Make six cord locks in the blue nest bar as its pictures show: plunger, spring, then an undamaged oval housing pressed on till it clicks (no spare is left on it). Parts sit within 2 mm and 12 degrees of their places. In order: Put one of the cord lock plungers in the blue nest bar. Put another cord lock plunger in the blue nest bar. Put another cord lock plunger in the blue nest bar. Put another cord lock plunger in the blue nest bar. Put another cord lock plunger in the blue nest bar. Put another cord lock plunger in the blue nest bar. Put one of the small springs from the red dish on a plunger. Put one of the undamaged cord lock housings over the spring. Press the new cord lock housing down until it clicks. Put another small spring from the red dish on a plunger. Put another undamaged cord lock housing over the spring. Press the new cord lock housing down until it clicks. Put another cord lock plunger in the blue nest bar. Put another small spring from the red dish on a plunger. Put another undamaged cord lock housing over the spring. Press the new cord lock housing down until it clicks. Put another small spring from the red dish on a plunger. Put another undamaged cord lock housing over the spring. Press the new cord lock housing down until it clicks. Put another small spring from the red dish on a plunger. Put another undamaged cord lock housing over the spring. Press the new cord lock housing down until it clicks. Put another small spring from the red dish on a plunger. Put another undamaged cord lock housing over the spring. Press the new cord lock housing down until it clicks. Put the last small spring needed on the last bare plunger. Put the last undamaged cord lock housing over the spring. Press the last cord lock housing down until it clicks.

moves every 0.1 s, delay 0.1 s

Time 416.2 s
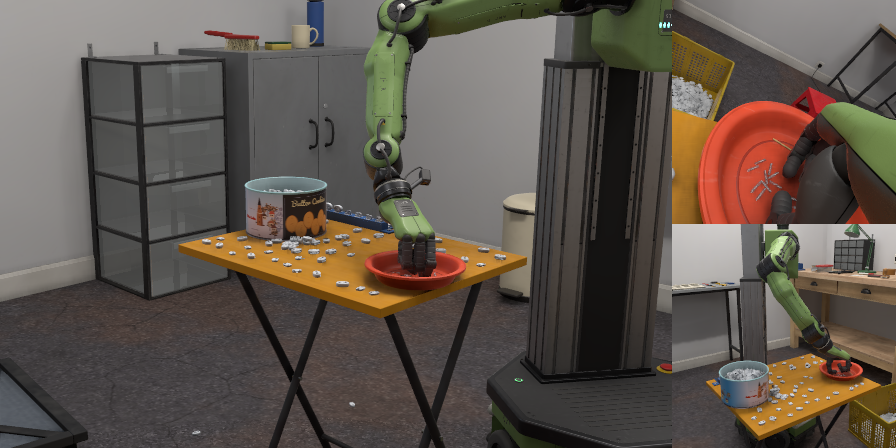C513 R535609602503600494534493406008t517529607i518560608m506543573r490540566e532506670

R499502500499500501500
R499503500499501501500t500501500
R500503501499501501500t500501500
R500503500t500501500
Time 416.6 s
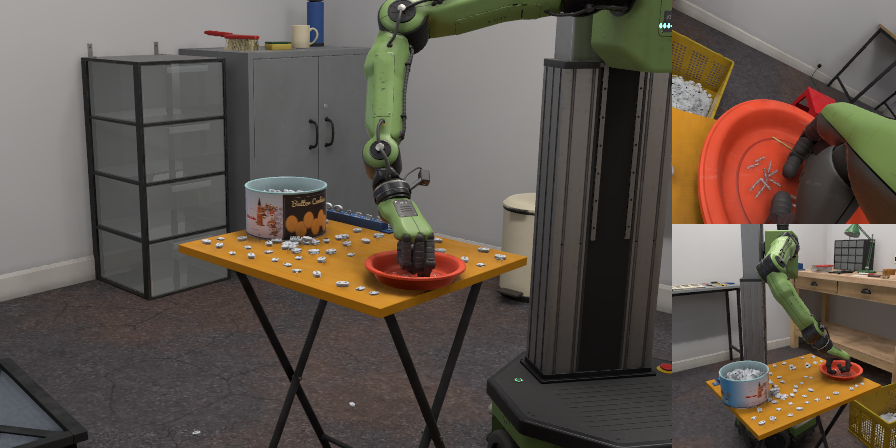C513 R535610602502600493534493406008t518529606i518560608m506544574r490540566e532506670

Rt500500502
Rt500500502i500499500
Rt500502501i500497499m500500498r500500498
Rm500500497r500500497
Ri500497499m500500497
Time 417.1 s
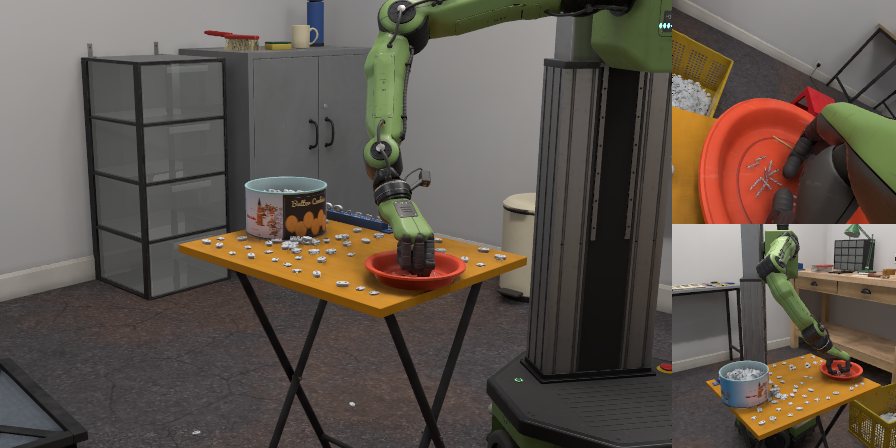C513 R535610602502600493534493406005t518532605i518559607m506544573r490540565e532506670

Rt500501501m500500497r500500497
Ri500498500m500500497r500500497
Rt500501501m500500497
Ri500498500r500501498
